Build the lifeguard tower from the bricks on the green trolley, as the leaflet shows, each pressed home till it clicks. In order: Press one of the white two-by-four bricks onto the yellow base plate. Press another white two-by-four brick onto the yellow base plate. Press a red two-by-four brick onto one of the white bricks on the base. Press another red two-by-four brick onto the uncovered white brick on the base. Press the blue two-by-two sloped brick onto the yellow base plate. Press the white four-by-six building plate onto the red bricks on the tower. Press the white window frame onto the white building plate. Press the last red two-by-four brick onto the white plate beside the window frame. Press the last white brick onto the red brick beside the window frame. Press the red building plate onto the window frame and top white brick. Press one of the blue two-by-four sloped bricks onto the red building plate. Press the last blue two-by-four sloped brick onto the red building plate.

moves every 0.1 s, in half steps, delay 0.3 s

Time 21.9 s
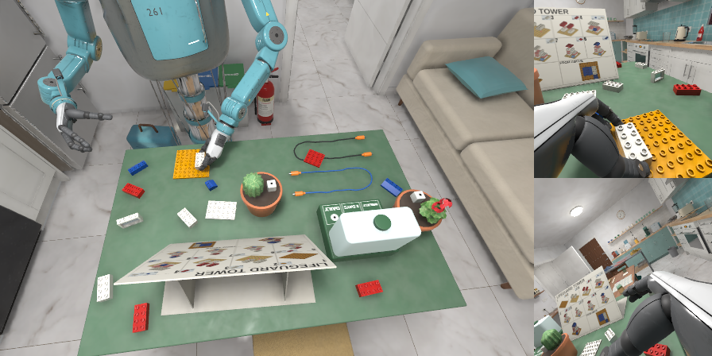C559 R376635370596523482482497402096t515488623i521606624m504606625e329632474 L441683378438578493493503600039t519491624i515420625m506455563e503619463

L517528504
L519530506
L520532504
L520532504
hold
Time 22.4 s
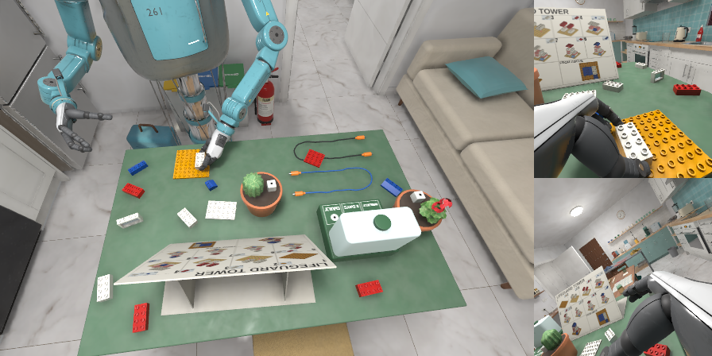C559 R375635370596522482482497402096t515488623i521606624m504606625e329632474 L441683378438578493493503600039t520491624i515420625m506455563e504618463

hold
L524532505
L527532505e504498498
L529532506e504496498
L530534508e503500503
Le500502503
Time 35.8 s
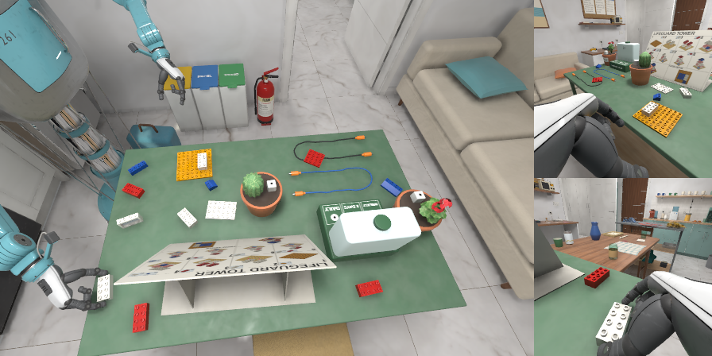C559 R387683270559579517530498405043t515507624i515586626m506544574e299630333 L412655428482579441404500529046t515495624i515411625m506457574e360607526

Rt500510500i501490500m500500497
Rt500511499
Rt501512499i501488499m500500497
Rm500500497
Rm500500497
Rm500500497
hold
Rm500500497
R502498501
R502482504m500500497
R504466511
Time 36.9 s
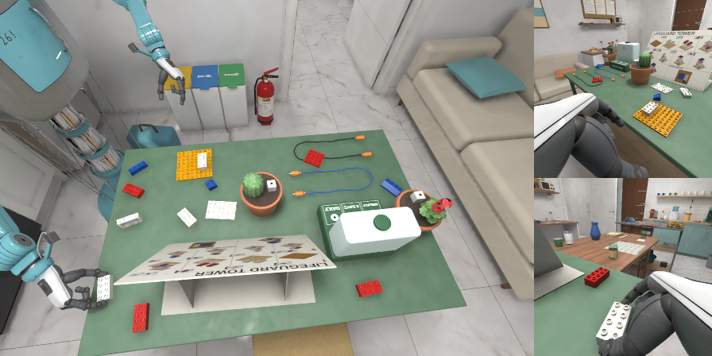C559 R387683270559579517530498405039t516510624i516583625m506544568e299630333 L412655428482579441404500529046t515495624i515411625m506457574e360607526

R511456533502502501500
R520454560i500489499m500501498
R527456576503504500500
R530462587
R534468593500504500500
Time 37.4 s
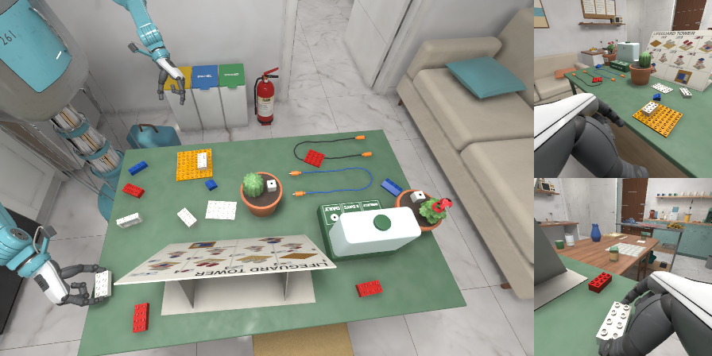C559 R388677273559579517529498404039t516510624i516583625m506544564e298632336 L412655428482579441404500529046t515495624i515411625m506457574e360607526

R535474594500504500500e508516552
R535478594e496508526
R534484595502502501500e491502511
R534488598503504500500e496502507
R534490598501504498500e502500504
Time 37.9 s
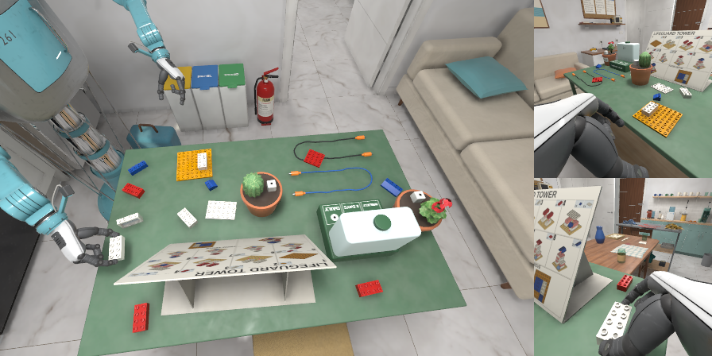C559 R396667296559579515525499403039t516510624i515583625m506545563e300638352 L412655428482579441404500529046t515495624i515411625m506457574e360607526

R534494598500504500500e510500501
R535498597e518498497
R535504597500502500500e525496495
R534508595501504498500e531496501
R533510597e537496509
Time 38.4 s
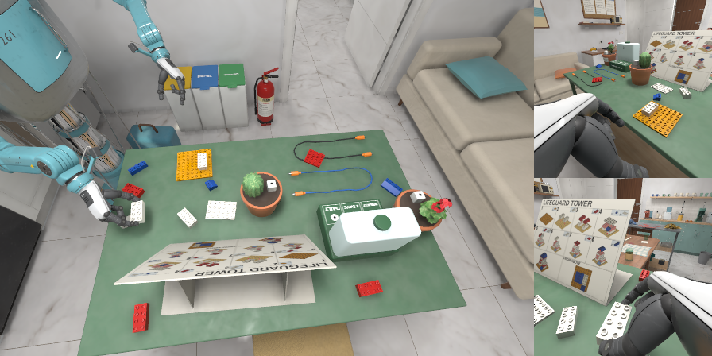C559 R405664322560579513522499402039t516510624i515583625m506545563e300639354 L412655428482579441404500529046t515495624i515411625m506457574e360606526

R534514598502502501500e545494510
R535518597502502501500e553490509
R534522595500504500500e559486508
R532528594e562482514
R531532590497502500500e560484528
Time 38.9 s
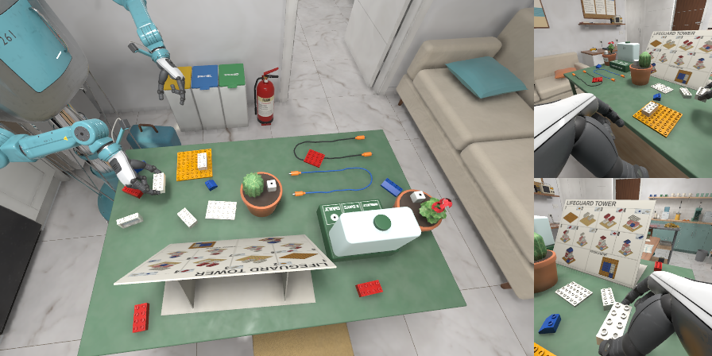C559 R414666348560579511519499402039t516510624i515583625m506545563e309638356 L412655428482579441404500529046t515495624i515411625m506457574e360607526

R527532576497502500500e547490543
R521532558500502500500e532492546
R511530533e518494531
R504526514e508498515
R500516503t499512499
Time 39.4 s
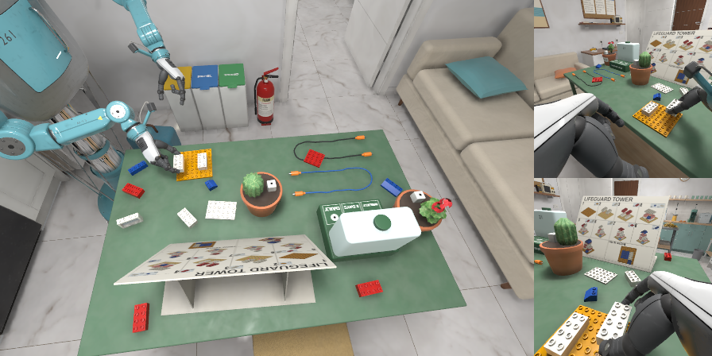C559 R423674371561579507516497401039t516510624i515583625m506545563e323634362 L412655428482579441404500529046t515495624i515411625m506457574e360607526

hold
hold
hold
R498504499501500498500
R496506499
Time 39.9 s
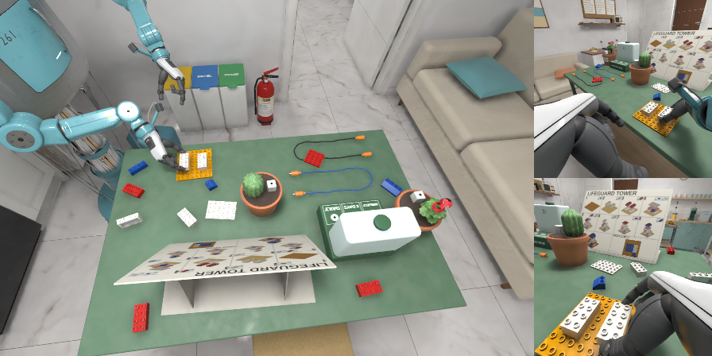C559 R425679375561579508515498401039t515510624i515584625m506545563e326633366 L412655428482579441404500529046t515495624i515411625m506457574e360607526

R497508500501502498500
R500508500
R502510501
R500510500
hold
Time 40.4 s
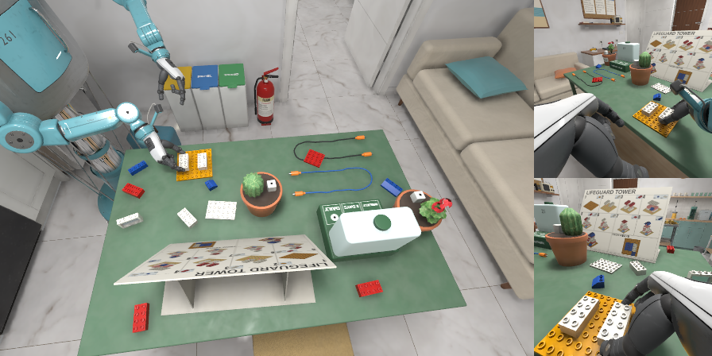C559 R424680375562578508515499401039t514510624i515584625m506545563e325634366 L412655428482579441404500529046t515495624i515411625m506457574e360607526

R500508500
R500508500
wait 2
Rt501521498i502479498m500500501
R500508500t502533493i503467493
R500512500t503537492i504464492
R503514500t503538491i504462491
R503520500m500500499
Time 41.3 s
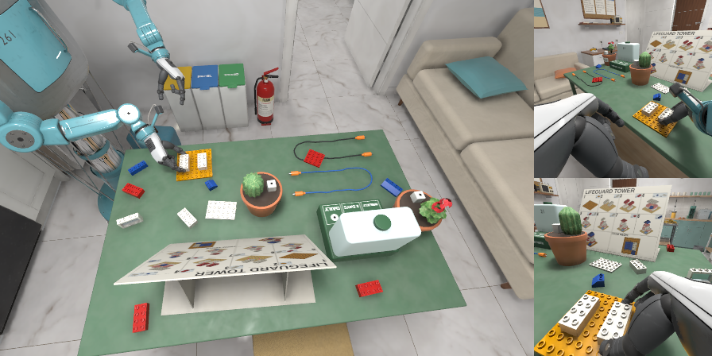C559 R424681375562578508514499401038t515511624i515583625m506545563e325633367 L412655428482579441404500529046t515495624i515411625m506457574e360607526

R504524501
R503524500i502462490
R501524498
R498526499
R496528499
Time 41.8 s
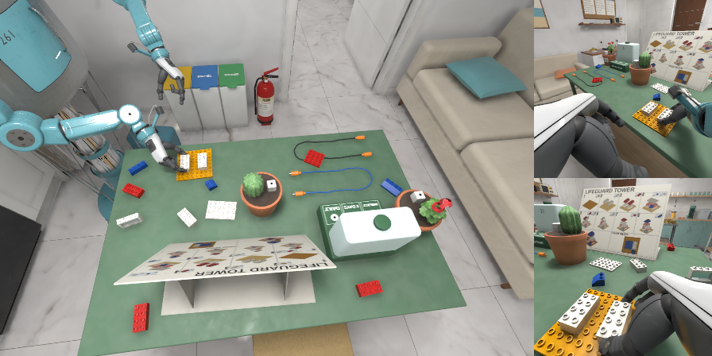C559 R424682375563577508514498401037t517512624i518583625m506545563e326633367 L411655428482579441404500529046t515495624i515411625m506457574e360607526

R494528498
R490528496
hold
R491526498
hold
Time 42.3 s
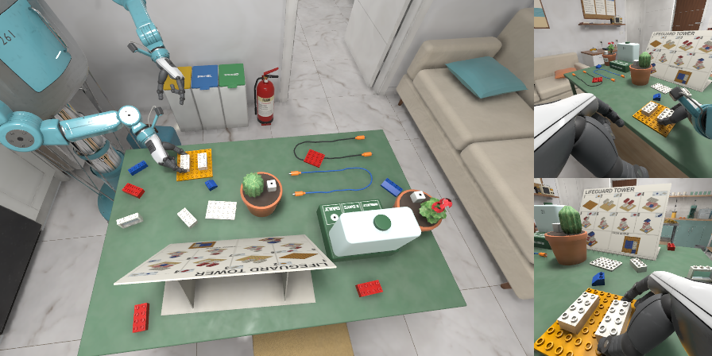C559 R424683375563577508515498401037t519512624i518583625m506545563e325634367 L411655428482579441404500529046t515495624i515411625m506457574e360607526

hold
R489526498
R485528495
R484530497
R483530496
hold
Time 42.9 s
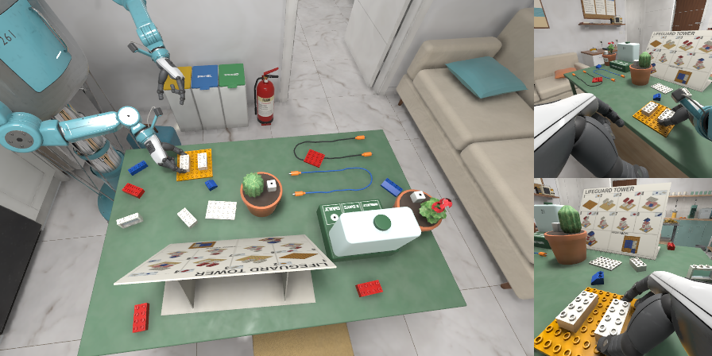C559 R423683375564577508515498401037t520512624i519583625m506545563e324634367 L411655428482579441404500529046t515495624i515411625m506457574e360607526

R484528497
hold
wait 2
R491520498t497520497i499480497
R498514499t499500500i500499500
R501510498t500499500i500501500
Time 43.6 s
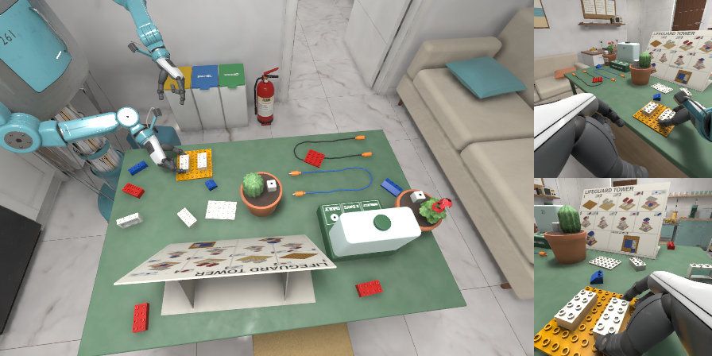C559 R423684375564576509515498401037t523512624i519583626m506545563e323634366 L412655428482579441404500529046t515495624i515411625m506457574e360607526

R506506500t500498500i500501500
R507502501t500499500i500502500
R507498501t500498500i500503500
R504492501t497490500i498509500m500499504
R503486500t494489500i497511500m500499506
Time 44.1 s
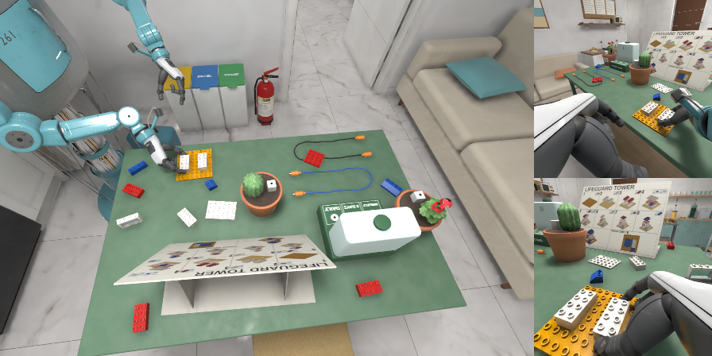C559 R423684375562578508515499401041t523509624i520585625m506545563e324634367 L411655428482579441404500529046t515495624i515411625m506457574e360607526

R500476500t494493500i497506500
R498472499t495499500i497500500m500500506
R500480500i498497500m500500506
hold
Rm500500503
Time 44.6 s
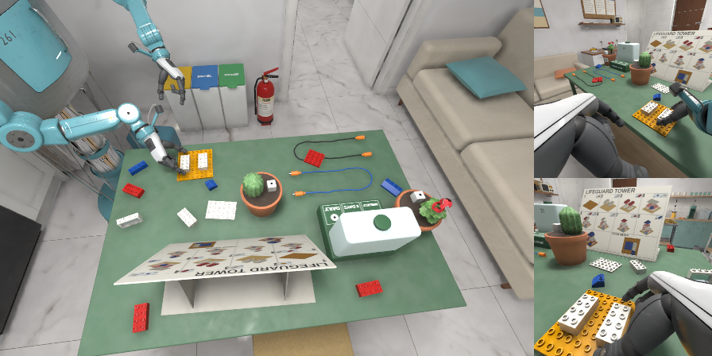C559 R424680375562578508514499401056t518499624i517596626m506544568e325634367 L412655428482579441404500529046t515495624i515411625m506457574e360607526

hold
hold
R491494492500494500500i500501500
R480488480500486500500e473508455
R466488466500478500500e455508430
R459492456500472500500
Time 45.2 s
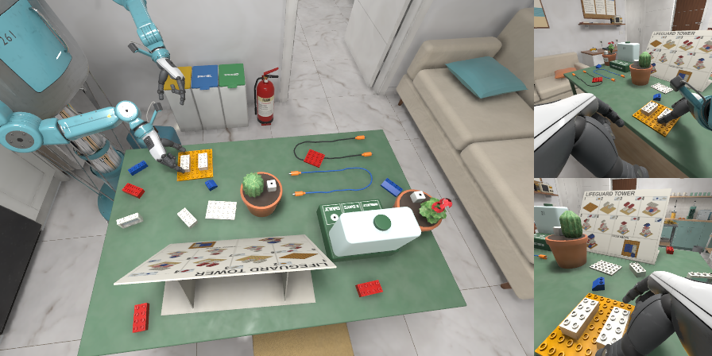C559 R424678375562578508515499401053t515500624i515593626m506544574e325634367 L412655428482579441404500529046t515495624i515411625m506457574e360607526

R450496451500466503500
R447498449500462503500
R446498446500462500500
R445498447500462500500
R445498447499462502500e447444396
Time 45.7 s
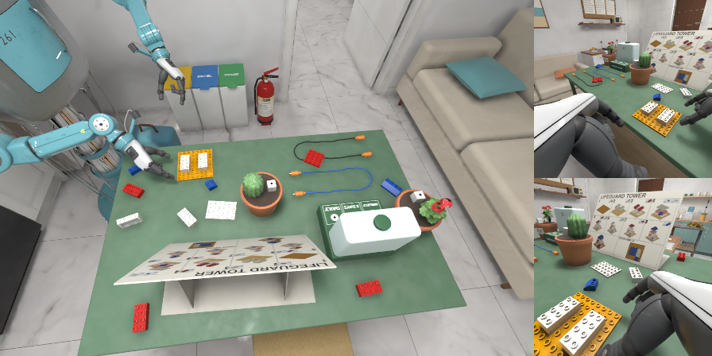C559 R413676366557579523538499408054t516500624i515594626m506544574e312635349 L412655428482579441404500529046t515495624i515411625m506457574e360606526

R446498446499462502500
R446498446500462503500
R447496449502462501500
R447496449500462500500
R447498449498462499500
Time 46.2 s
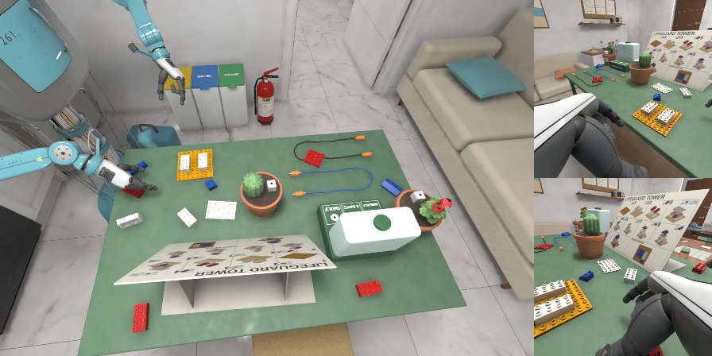C559 R398675352545580540568499426054t516500624i515594626m506544574e297623323 L412655428482579441404500529046t515495624i515411625m506457574e360607526

R451500453497466500500
R459500459499470502500
R470498471500478500500
R479498479500484500500
R488500490
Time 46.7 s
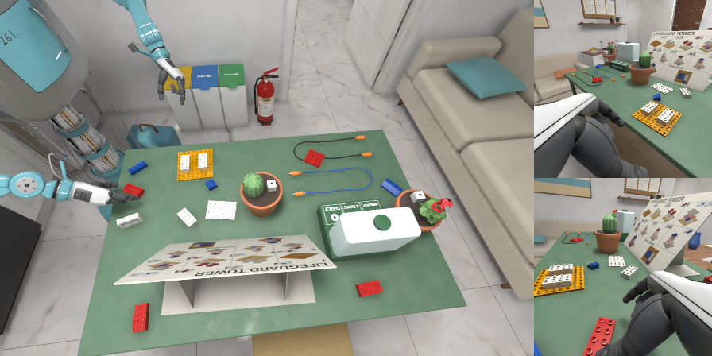C559 R384674340530581551588498452054t516500624i515594626m506544574e290603305 L412655428482579441404500529046t515495624i515411625m506457574e360607526

hold
hold
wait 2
R506506511t500503500i500498500
R512512523t500505500i500496500
R517518536i500496500
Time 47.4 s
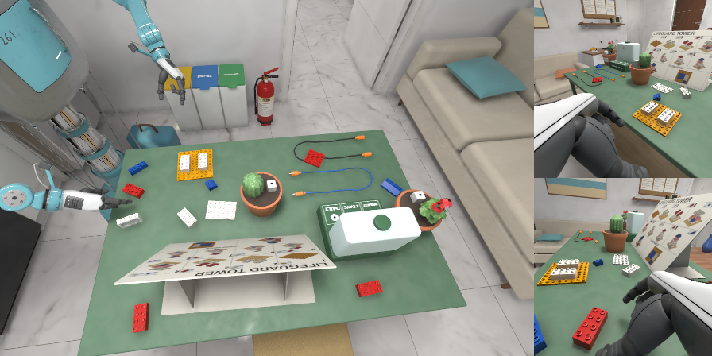C559 R380674336525581554592498461054t516500624i515594626m506544574e290595302 L412655428482579441404500529046t515495624i515411625m506457574e360607526

R518524540500498500500t500502500i500499500
R517530536t500506500i500495500m500500499
R513530525500500500500t500501500i500499500m500500501
R508524515t500505500i500495500m500500499
R503516508t500498500i500501500m500500501
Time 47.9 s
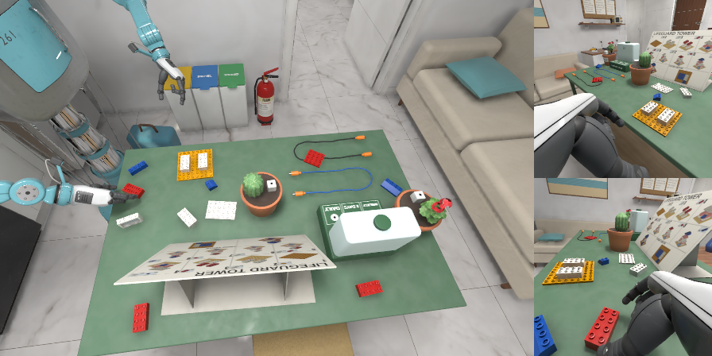C559 R384679343524580554592498462048t516504624i515591626m506544574e293603305 L412655428482579441404500529046t515495624i515411625m506457574e360607526

R500508503
hold
Rt499498500
R500500500
hold
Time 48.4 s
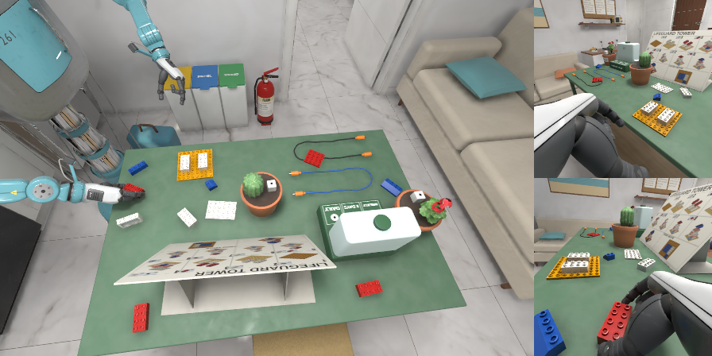C559 R385683347524580554592498462044t516507624i515588626m506544574e294607308 L412655428482579441404500529046t515495624i515411625m506457574e360607526

Rt500505500i500495500
Rt500511500i500490500
Rt500511500i500489500
Rt500500499i500499500
Rt500504500i500495500m500500498
Rt501509500i501491500m500500497
Rt501511500i501489500
Rt501513499i501488499m500500497
Rm500500497
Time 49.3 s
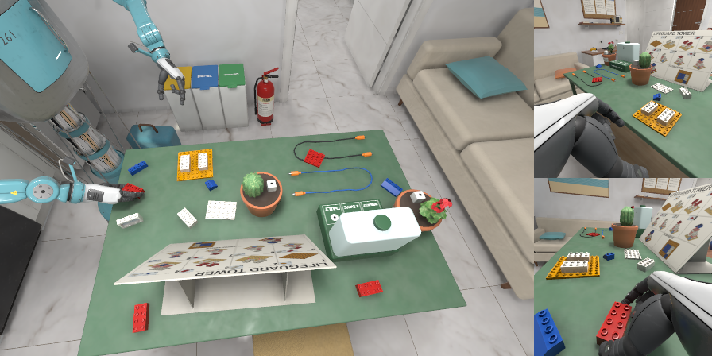C559 R385683346524580554592498462040t515508624i515584626m506544574e294607308 L412655428482579441404500529046t515495624i515411625m506457574e360607526

Rm500500497
Rm500500497
hold
Rm500500497
R502498501
R503482503500502500500m500500497
R508466507500506500500
R520466517500516500500m500501497e502502501
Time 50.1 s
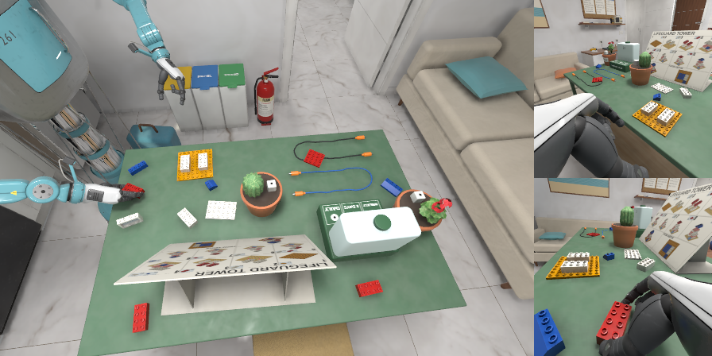C559 R385683346524580554592498462039t515510624i515583626m506544567e294607308 L412655428482579441404500529046t515495624i515411625m506457574e360607526

R532474527502526501500e506526518
R541480532502534501500e508546533
R544486535502536501500
R545488536500536500500
R545490536500536500500
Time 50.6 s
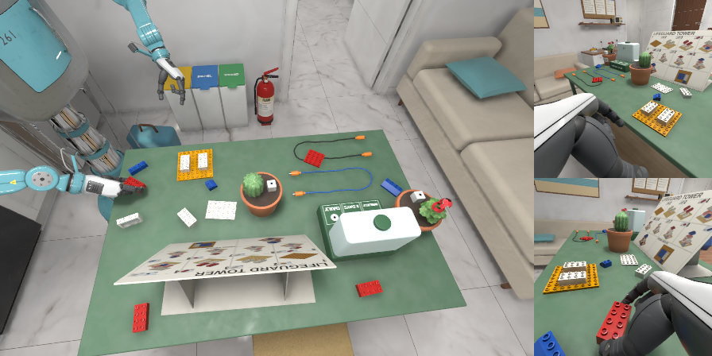C559 R389677350530580552587499452039t515510624i515583626m506545563e295608309 L412655428482579441404500529046t515495624i515411625m506457574e360607526

R545490536500536500500
R545492536500536500500
R547492538499536502500
R545492539497536500500
R545492539498536499500e556530585
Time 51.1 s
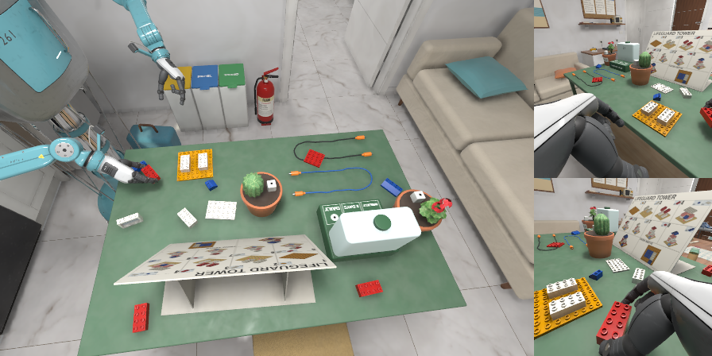C559 R402674359544580540567500426039t515510624i515583625m506545563e300624324 L412655428482579441404500529046t515495624i515411625m506457574e360606526

R547492538498536499500e560520584
R547492538498536499500e565512587
R545494539497536500500
R539500534497532500500
R532506527500526500500
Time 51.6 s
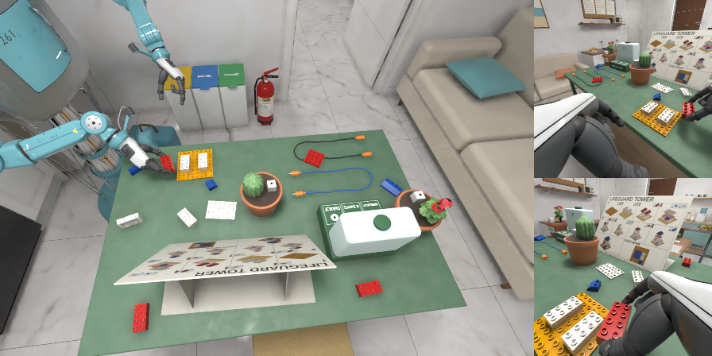C559 R415671368555580523539499408039t515510624i515583625m506545563e314633346 L412655428482579441404500529046t515495624i515411625m506457574e360606526

R518514516500516500500
R509518508
R503514503
hold
hold
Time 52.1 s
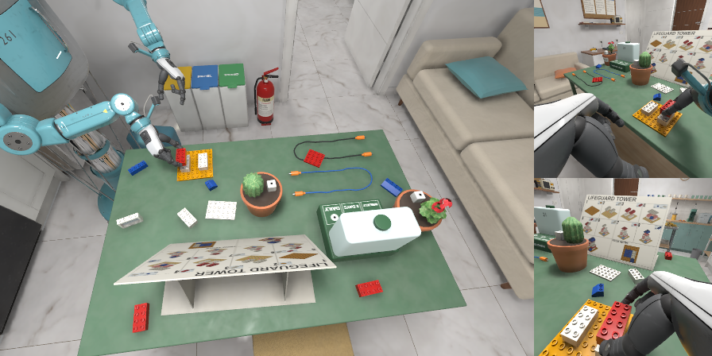C559 R424672375559581507514498401039t515510624i515583625m506545563e327633364 L412655428482579441404500529046t515495624i515411625m506457574e360606526

R501504498501500498500
R501508498
R501510498
R500510500
R500510500
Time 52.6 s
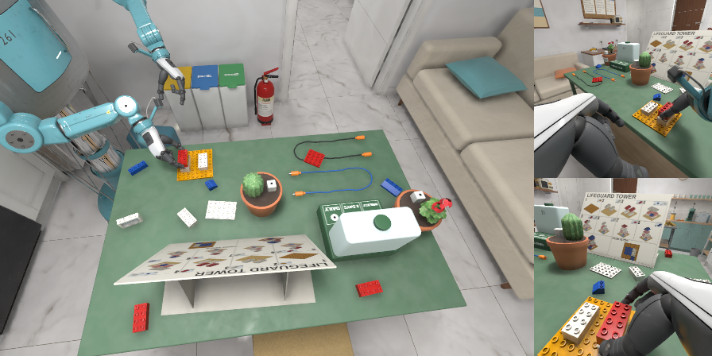C559 R424675375559580507514498401039t515510624i515583625m506545563e327632365 L412655428482579441404500529046t515495624i515411625m506457574e360606526

R500510500
R500508500
R500508500500500500500
hold
hold
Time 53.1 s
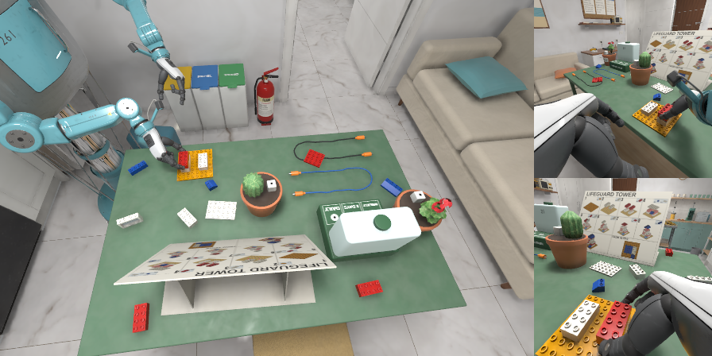C559 R425676375560580507514498401039t516510624i515583625m506545563e327632366 L412655428482579441404500529046t515495624i515411625m506457574e360606526

Rt500521497i502479497m500500501
R500508500t501533494i503467493
R500512500t501537492i503463491
R503514500t501538491i503462490
R503520500m500500499
R503524500
R501526498
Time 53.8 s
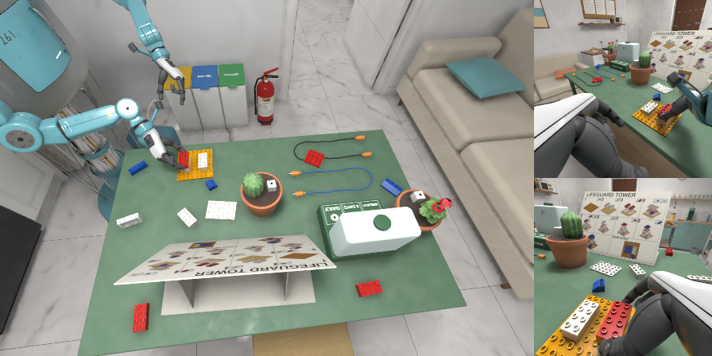C559 R425677375560579507514498401038t516511624i515583625m506545564e327632366 L411655428482579441404500529046t515495624i515411625m506457574e360606526

R500528500
R498528499
R494528498
R491528498
R489530498t501538491
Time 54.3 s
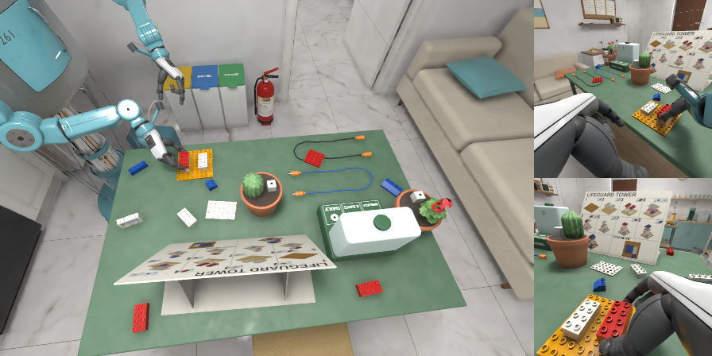C559 R425678375561579507514498401037t516511624i515583625m506545563e327632366 L411655428482579441404500529046t515495624i515411625m506457574e360606526

R490526496
R490526496
hold
hold
R494518498t499520498i501480498
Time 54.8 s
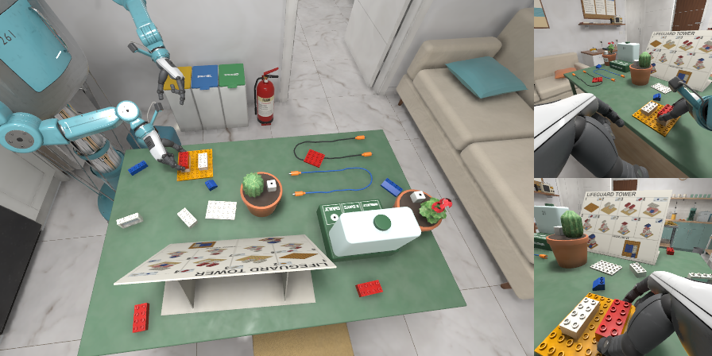C559 R424678375561579508515498401037t519511624i516583625m506545563e326633366 L411655428482579441404500529046t515495624i515411625m506457574e360607526

R498512499t499500500i500499500
R500508500t500499500i500501500
R501504498t500499500i500502500
R503496500t500499500i500502500
R503492500t500498500i500502500
R502488501t498491500i499508500m500499504
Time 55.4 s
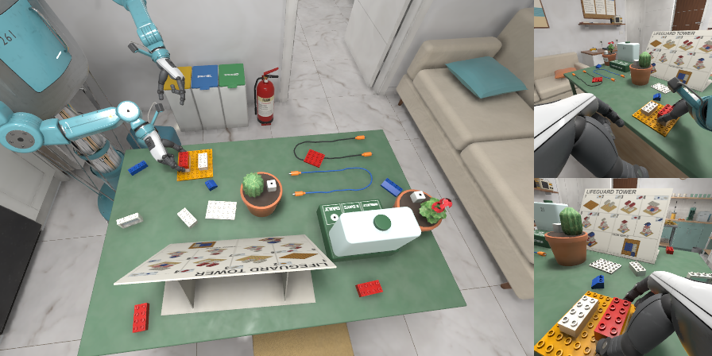C559 R424679375560580507514498401041t519509624i516585625m506545563e326633366 L412655428482579441404500529046t515495624i515411625m506457574e360607526

R500480500t497491500i499509500m500498507e505498491
R498466499t497494500i500505500m500498508
R497452500m500500506
R489438501t498500500i500499500m500501505
R480426499
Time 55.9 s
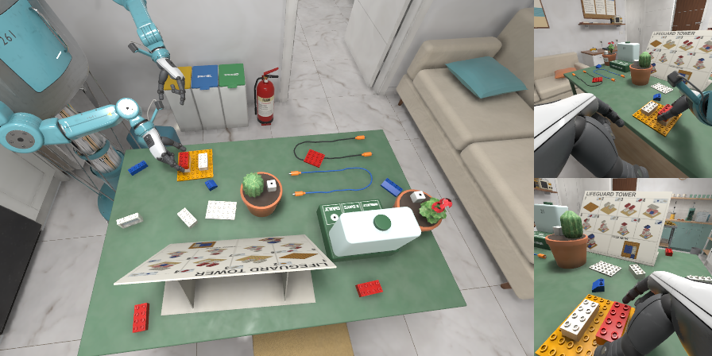C559 R424676375560580507514498401053t518501625i515594625m506543568e327633365 L412655428482579441404500529046t515495624i515411625m506457574e360607526

R469414499502500501500e490502481
R460408500m500500501e490502481
R456406499e495500485
R456410499e499498489
R460418500
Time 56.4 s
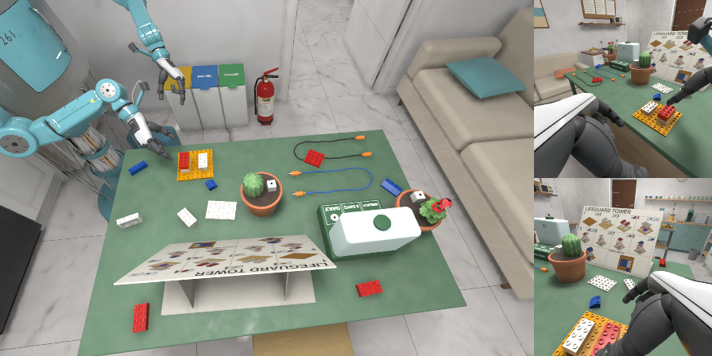C559 R419656375560580508514499401053t515500625i515593625m506544574e325633362 L412655428482579441404500529046t515495624i515411625m506457574e360607526

R469430499
R476444500498500499500
R482458500
R489478501
R497492500499502502500
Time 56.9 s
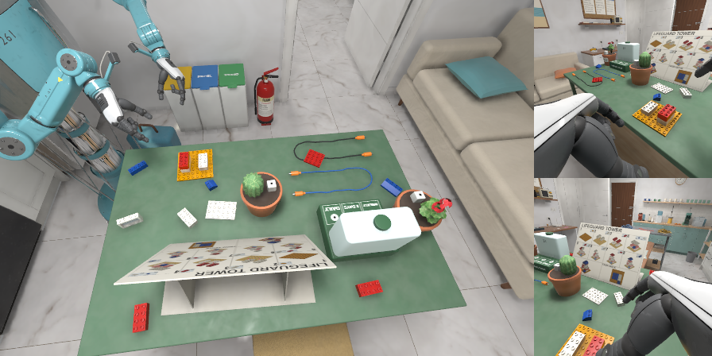C559 R409635375560580508514499401053t515500625i515593625m506543574e325633359 L412655428482579441404500529046t515495624i515411625m506457574e360606526

hold
hold
hold
R500504500 L500504500
R500514500e502512494 L500512500e491528498
